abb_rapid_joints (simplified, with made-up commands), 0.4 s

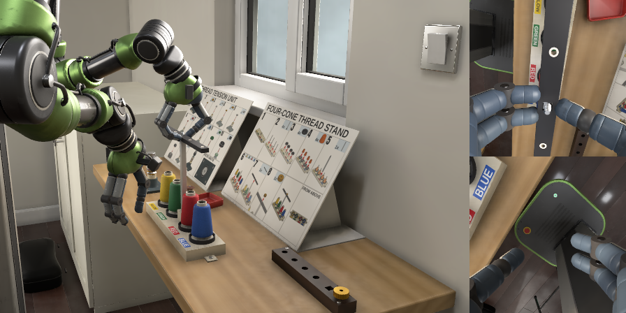R joints -66 -45 125 -19 -44 -150, 169 -88 118, 0 0 -100, -71 -70 0, 48, tips 0 -33 145, 12 32 146, -12 32 146. L joints -47 -17 130 -29 -87 -132, 319 41 228, -4 0 -100, 99 11 -4, 13, tips 0 15 128, 12 -15 130, -12 -15 130. Torso joints 726. Base. Camera 28 -1095 513, 33 90 -27, 94 -34 1
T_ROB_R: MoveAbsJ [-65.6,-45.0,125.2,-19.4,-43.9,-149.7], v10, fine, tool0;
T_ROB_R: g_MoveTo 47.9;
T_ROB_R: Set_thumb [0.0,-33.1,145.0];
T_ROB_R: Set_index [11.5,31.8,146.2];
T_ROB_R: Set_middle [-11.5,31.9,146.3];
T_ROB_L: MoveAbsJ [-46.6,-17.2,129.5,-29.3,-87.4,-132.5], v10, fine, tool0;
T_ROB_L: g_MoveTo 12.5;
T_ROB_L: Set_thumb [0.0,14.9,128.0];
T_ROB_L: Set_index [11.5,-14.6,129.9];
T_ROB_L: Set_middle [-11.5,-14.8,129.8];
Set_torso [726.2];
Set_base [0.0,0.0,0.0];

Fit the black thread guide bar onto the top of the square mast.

T_ROB_R: g_MoveTo 76.9;
T_ROB_R: Set_thumb [0.0,-51.4,148.7];
T_ROB_R: Set_index [11.5,50.1,149.3];
T_ROB_R: Set_middle [-11.5,49.7,149.4];
T_ROB_L: MoveAbsJ [-46.6,-17.4,129.4,-29.3,-87.2,-132.3], v10, fine, tool0;
T_ROB_L: g_MoveTo 0.0;
T_ROB_L: Set_thumb [0.0,5.6,123.3];
T_ROB_L: Set_index [11.5,-5.9,125.2];
T_ROB_L: Set_middle [-11.5,-7.3,126.2];
Set_base [0.1,0.0,0.0];
